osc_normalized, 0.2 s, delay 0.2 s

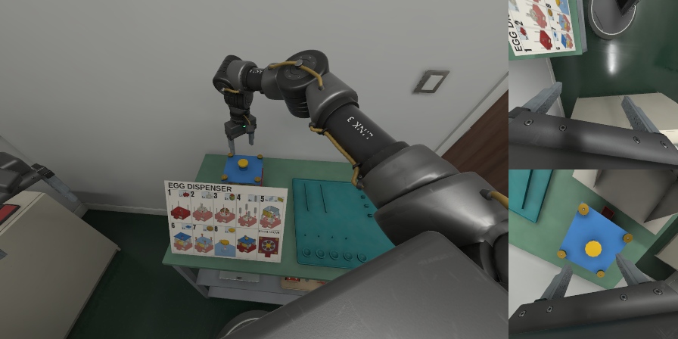R 677 -203 276, 0 0 -100, -28 96 0, 80. L 430 280 439, 0 0 -100, -71 71 0, 110. Base. Camera 124 -30 754, 63 -26 -73, -38 -93 0

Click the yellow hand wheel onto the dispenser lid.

done
